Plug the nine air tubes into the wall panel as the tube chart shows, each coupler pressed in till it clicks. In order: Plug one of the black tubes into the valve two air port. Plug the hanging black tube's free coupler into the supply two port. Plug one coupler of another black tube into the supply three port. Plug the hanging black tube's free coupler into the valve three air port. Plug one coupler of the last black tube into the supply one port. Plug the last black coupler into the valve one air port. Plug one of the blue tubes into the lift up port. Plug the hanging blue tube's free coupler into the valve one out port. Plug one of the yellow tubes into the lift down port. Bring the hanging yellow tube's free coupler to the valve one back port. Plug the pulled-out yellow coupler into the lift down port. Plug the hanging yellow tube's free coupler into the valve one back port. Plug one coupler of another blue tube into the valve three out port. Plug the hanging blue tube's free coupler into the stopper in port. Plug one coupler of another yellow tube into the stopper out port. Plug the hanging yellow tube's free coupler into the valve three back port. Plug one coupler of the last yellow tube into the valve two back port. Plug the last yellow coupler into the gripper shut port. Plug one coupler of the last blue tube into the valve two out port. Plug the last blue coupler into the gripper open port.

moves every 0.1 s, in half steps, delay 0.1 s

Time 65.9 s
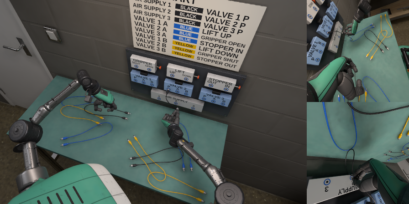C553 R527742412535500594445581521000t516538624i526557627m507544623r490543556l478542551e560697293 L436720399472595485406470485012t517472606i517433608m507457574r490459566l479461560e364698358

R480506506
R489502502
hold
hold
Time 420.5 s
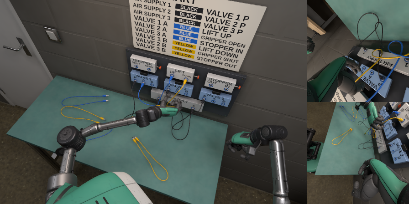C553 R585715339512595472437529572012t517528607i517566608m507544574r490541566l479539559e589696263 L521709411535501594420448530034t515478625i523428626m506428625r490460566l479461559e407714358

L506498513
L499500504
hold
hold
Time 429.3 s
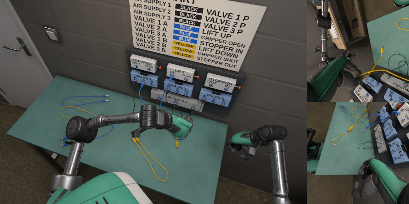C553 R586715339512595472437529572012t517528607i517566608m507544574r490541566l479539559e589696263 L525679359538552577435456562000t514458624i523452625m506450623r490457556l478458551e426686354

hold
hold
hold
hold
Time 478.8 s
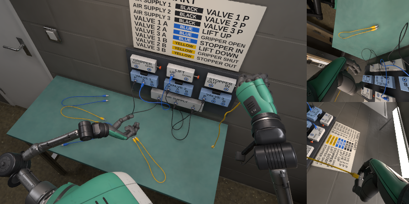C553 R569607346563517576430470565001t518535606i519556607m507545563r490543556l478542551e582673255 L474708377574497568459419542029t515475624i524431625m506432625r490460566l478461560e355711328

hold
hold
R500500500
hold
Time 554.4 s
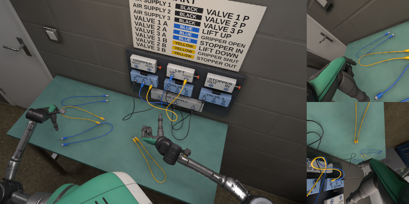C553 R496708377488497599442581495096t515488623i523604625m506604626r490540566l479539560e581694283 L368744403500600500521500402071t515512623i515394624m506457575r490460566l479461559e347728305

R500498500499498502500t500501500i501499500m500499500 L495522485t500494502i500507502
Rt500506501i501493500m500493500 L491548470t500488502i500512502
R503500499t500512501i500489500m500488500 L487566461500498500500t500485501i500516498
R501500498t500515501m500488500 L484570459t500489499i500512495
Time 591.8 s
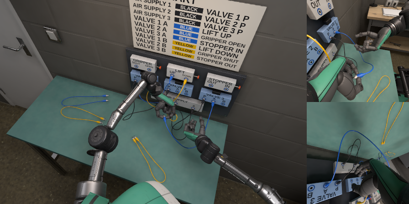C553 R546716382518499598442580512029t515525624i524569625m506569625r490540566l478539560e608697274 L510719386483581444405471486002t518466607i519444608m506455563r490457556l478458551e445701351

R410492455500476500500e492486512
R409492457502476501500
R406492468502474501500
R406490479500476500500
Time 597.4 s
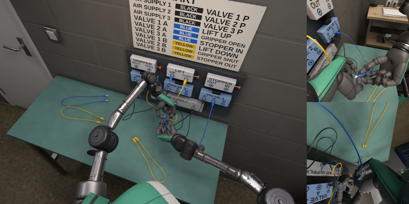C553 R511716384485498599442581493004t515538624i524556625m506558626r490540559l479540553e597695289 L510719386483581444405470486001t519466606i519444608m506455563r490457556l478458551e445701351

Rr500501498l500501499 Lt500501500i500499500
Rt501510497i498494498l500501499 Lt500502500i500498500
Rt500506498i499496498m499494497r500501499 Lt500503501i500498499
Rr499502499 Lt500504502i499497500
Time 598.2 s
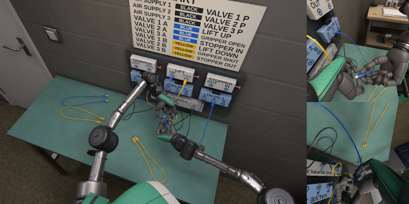C553 R511716384486497599442581494005t515537624i524557625m506558625r489543556l478542551e597695289 L510719386483581444406470486011t518472605i517435608m506457567r490458558l478459553e445701351

Rt501507498 Lt499503501m500499504r500499503l500500503
Rt500508498m500495498 L499498502t500496500r500500502l500500502
R505498496 L501494510t501495499m500500502r500500502
R515492495500504500500 L500488519t500495500
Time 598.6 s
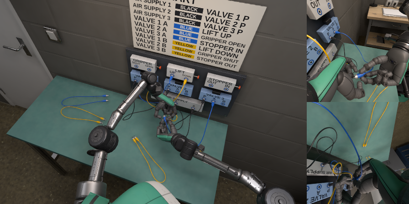C553 R511716384486497599442581494005t515537624i524556625m506557625r489543556l478542551e597695289 L510719386483581444405471486017t517477607i517434608m506457573r490458564l478460557e445701351

R524488496500506500500 L501484524t500498500r500501501l501500501
R527486496500506500500t501509497i499495498m500494498 L501484527r500501501
R528486494500508500500 L501484524502500501500
R545478493500512500500i498494498 L496488514l500501501
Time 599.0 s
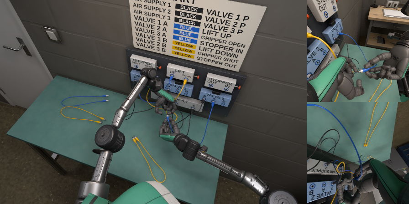C553 R516714383489497599441581496004t515537624i524556625m506557625r489543556l478542551e599694286 L510717391484581444405471486012t517472606i517433608m506457574r490460566l479460559e455695349

R569466490499518502500t500509497m500494497
R558470492499516502500
R527486496
hold
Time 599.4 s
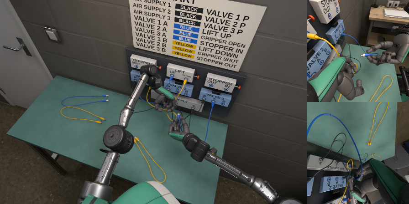C553 R528709381499498600441580501004t515537624i524556625m506557626r489543556l478542551e604693280 L509715393483581444406471485012t517472606i517433608m506457574r490460566l479461560e462691346

hold
hold
hold
hold
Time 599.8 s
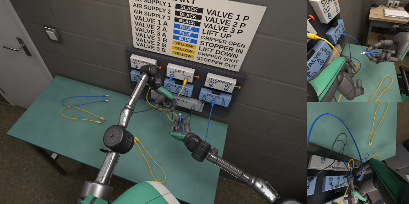C553 R528708381500498600441580502004t515537624i523556625m506557626r489543556l478542551e604693280 L509715393483581444406470485012t517472606i517433608m506457574r490460566l479461560e462691346

hold
R537482495499510497500 L485492509509500501500
R573464490499522497500 L469486515519502500500
R589456489498524499500e522480455 L455484514526504500500
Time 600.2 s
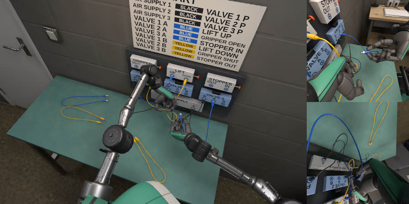C553 R531707381503498600441581503004t515537624i523556625m506557626r489543556l478542551e605692278 L508715394483582446406470485012t517472606i517433608m506457574r490460566l479461560e460691347

R589456489497524501500 L445488507529506502500
R591456488497524501500 L438496496531506504500
R590456490500524500500t501511497i499494498m499493497 L435506479530508505500e381520499
R588456497500524500500 L434520459526510508500e380526486
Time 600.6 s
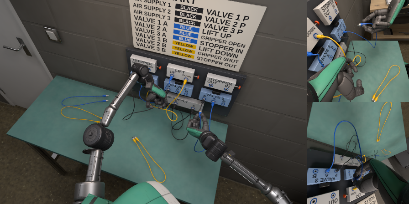C553 R551698378520500598443581512004t515537624i523556625m506557626r489543556l478542551e609689269 L497713397480592466406472482012t517472606i517433608m506457574r490460566l479461560e438695350

R583462511498522499500 L438528445522512507500e388528477
R569474545500514500500 L451528447516510505500
R551490572500508500500 L467524459509506504500
R534498572 L484514480504504501500
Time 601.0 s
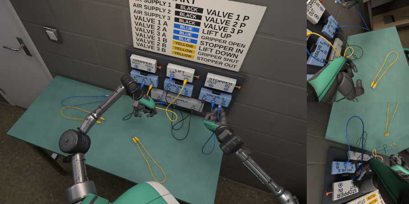C553 R569690381534500594445581520004t515537624i524556625m505556626r489543556l478542551e610688266 L484718387473595484406471484012t517472606i517433608m506457574r490460566l479461560e415700347

R520500554 L496504495500502500500
R509498530
R503498514
R499498504
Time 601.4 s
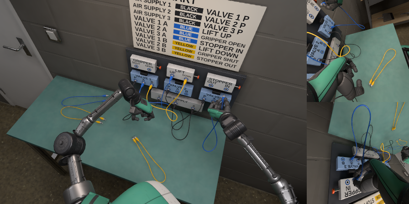C553 R575690393536500593445581521004t515537624i524556625m505556626r489543556l478542551e606688273 L482720385473595486406471485012t517472606i517433608m506457574r490460566l479461560e411702345

hold
hold
hold
hold
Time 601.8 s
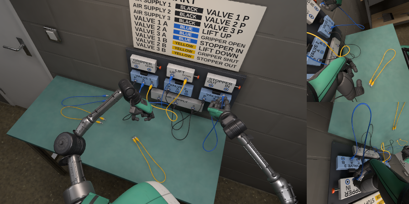C553 R575690394535500594445581521004t515537624i524556625m505556626r489543556l478542551e606688274 L482720385473595486406471485012t517472606i517433608m506457574r490460566l479461560e411702345

hold
hold
hold
R514498519496502502500
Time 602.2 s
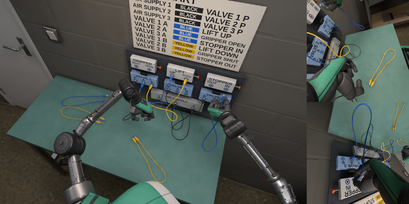C553 R575690394535500594445581521004t515537624i524556625m505556626r489543556l478542551e606688274 L482720385473595486406471485012t517472606i517433608m506457574r490460566l479461560e411702345

R526496536495504504500t501515494i498491497m500491496
R520498535t502516494e483492522
R506500520
R498500511m500490495
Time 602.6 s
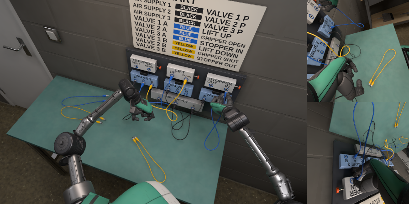C553 R579690400537503593444581520003t516538624i524556626m506556626r489543556l478542551e604688277 L482721385473595486406471485012t517472606i517433608m506457574r490460566l479461560e411702345

R499498509
R501500510
R502498511
R505498508
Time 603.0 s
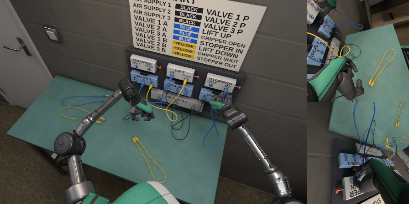C553 R578690402537503593444581520003t516538624i524556626m506556626r489543556l478542551e603687279 L482720385473595486406471485012t517472606i517433608m506457574r490460566l479461560e411702345

hold
hold
hold
L500500500
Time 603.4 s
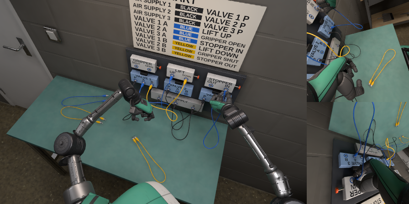C553 R579690402537503593444581520003t516538624i524556626m506556626r489543556l478542551e602687280 L482720385473595486406471485012t517472606i517433608m506457574r490460566l479461560e411702345

hold
hold
hold
hold
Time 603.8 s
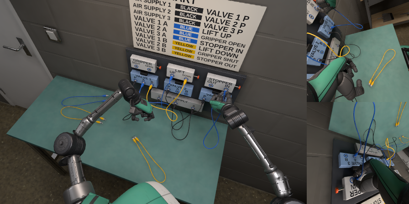C553 R579690402537503593444581520003t516538624i524556626m506556626r489543556l478542551e602687280 L482720385473595486406471485012t517472606i517433608m506457574r490460566l479461560e411702345

hold
Rt501516494
R503498502t501513495i498493497m500492496r500499501l500500501
R502498497t500505498i499498498m500498498r500500503l501499504
R501498496t499496500i500504499m500504499r500498505l501498506
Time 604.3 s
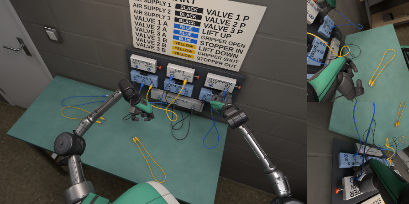C553 R579690402537503593444581520003t516538624i524556626m506556626r489543556l478542551e602687280 L481720385473595486406471485012t517472606i517433608m506457574r490460566l479461560e411702345

R500500493503498499500t499494501i500505500m500506500r500498508l501498506
R498498489504496498500t499493500i500505500
R496498488504496498500t499496500r500499505l500499503
R497498491r500500502
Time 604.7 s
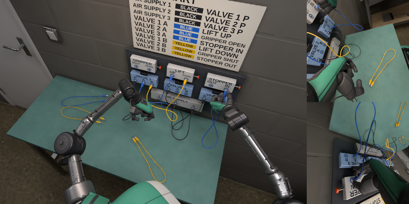C553 R579690401536501593445581520014t515533624i524562625m506562625r490541564l479540558e604688278 L482720385473595486406471485012t517472606i517433608m506457574r490460566l479461560e411702345

hold
hold
Ri500499500
R498500499
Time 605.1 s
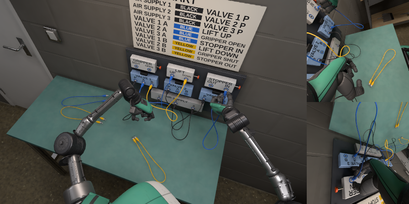C553 R578690400535500594445581521017t515531624i524563625m506562626r490540566l478539560e604688277 L482720385473595486406471485012t517472606i517433608m506457574r490460566l479461560e411702345

hold
Rt500502500i500498500m500497499
Rt500504500i500496500m500494499
Rm500495500
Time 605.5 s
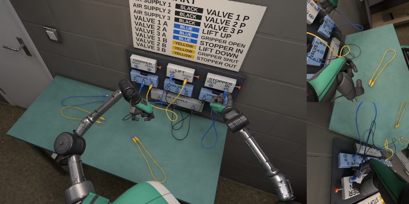C553 R578690400535500594445581521016t515531624i524562625m506562625r490540566l478539560e604688277 L482720385473595486406471485012t517472606i517433608m506457574r490460566l479461560e411702345

Rt500504500i499495500m500496500
R500498500t500503500i499501500m500496500
Rt500503500m500495500
Rt500504500m500496500
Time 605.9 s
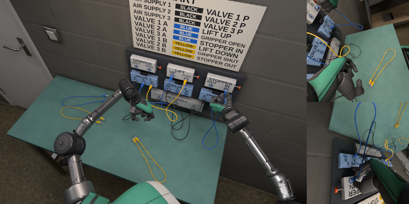C553 R578690400535500594445581521006t515536624i524558625m506556625r490540566l478539560e604688277 L482720385473595486406471485012t517472606i517433608m506457574r490460566l479461560e411702345

Rm500495500
Rt500504500m500495500
Rt500504500m500495500
Rt500504500
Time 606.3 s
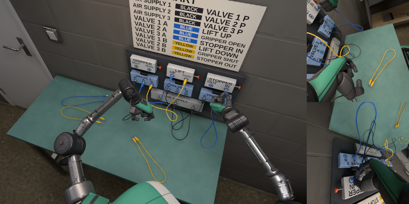C553 R578690400535500594445581521001t515539624i523560625m506550625r490540566l478539560e604688277 L482720385473595486406471485012t517472606i517433608m506457574r490460566l479461560e411702345

Rm500498499
R502500501t500506498i500497499m499496498r500500499l501500499
R502500504t500507497i500496499r500500497l501500497
R503500507t500507497m499495497
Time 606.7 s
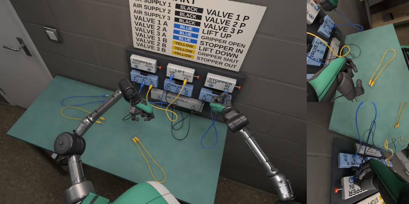C553 R578690400535500594445581521000t515541625i523560625m507549626r490540566l478539559e604688277 L482720385473595486406471485012t517472606i517433608m506457574r490460566l479461560e411702345

Rm500495498r500500497l501500497
Rt500508498r500500497l501500497
hold
Rr500501498l500501498
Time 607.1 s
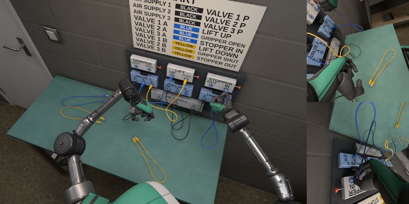C553 R578690400535500594445581521000t515541624i524560625m507548626r490540562l479539556e604688277 L482720385473595486406471485012t517472606i517433608m506457574r490460566l479461560e411702345

Ri499496499m499495497
Rl500501500
R503498507
R503496507
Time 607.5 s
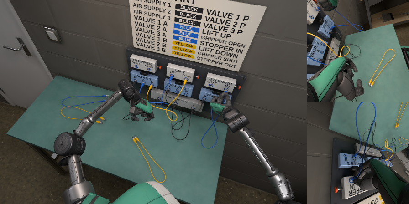C553 R578690400535500594445581521000t515541625i524560625m506548626r490541560l479540554e604688277 L482720385473595486406471485012t517472606i517433608m506457574r490460566l479461560e411702345

R505496510
R506498516
R508500517
R510502518
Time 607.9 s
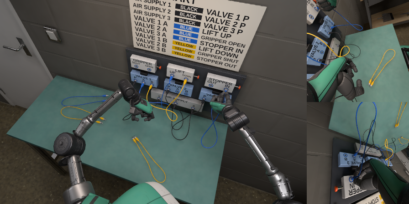C553 R578689401535500594445581520000t515541625i524559625m506548626r490541560l479540554e603688278 L481720384473595486406471485012t517472606i517433608m506457574r490460566l479461560e411702345

R508502517
hold
hold
hold
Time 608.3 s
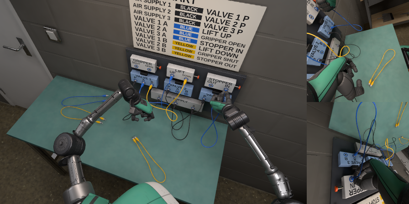C553 R578689402535500594445581520000t515541625i524559625m506548626r490541560l479540554e603688279 L481720384473595486406471485012t517472606i517433608m506457574r490460566l479461560e411702345

hold
R506500506
R504500501
R503500499
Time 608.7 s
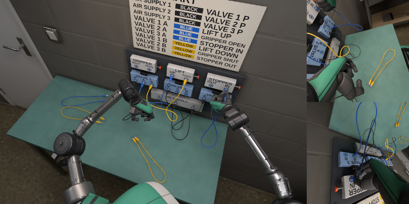C553 R578689402535500594445581520000t515541625i524559625m506548626r490541560l479540554e603688279 L481720385473595486406471485012t517472606i517433608m506457574r490460566l479461560e411702345

R502500497500500500500
hold
R501500498
Rr500501499
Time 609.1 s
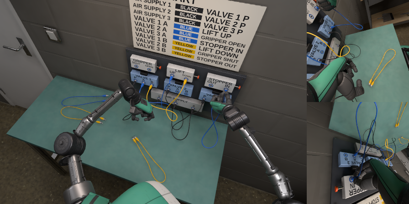C553 R578689401535500594445581520000t515542625i524559625m506548626r490541560l479540554e604688278 L482720385473595486406471485012t517472606i517433608m506457574r490460566l479461560e411702345

Rt500506498i500497500m499496498l500500499
hold
hold
Ri499497499
Rt500507498
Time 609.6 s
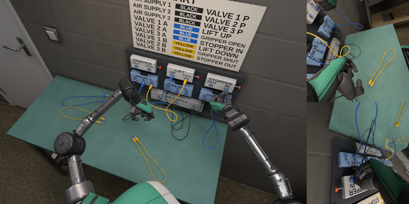C553 R578690401535500594445581520000t515542625i524559626m506548626r490542559l478540553e604688278 L482720385473595486406471485012t517472606i517433608m506457574r490460566l479461560e411702345

hold
hold
hold
hold
